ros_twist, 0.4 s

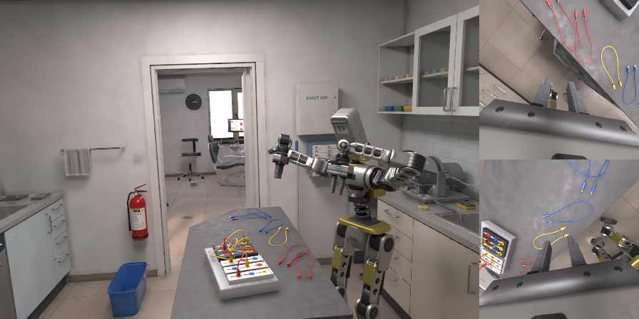R 418 -223 289, 24 0 -97, -88 -42 -22, 32. L 419 218 289, 24 0 -97, 9 -100 2, 31. Base. Camera 1551 1295 679, -50 -85 -15, -86 51 -4

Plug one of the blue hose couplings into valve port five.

right_twist: {linear: {x: 0.000, y: 0.000, z: 0.000}, angular: {x: 0.00, y: 0.00, z: 0.00}}
right_gripper: {position: 0.032}
left_twist: {linear: {x: 0.000, y: 0.000, z: 0.000}, angular: {x: 0.00, y: 0.00, z: 0.00}}
left_gripper: {position: 0.031}
cmd_vel: {linear: {x: 0.047, y: -0.006}, angular: {z: -0.648}}
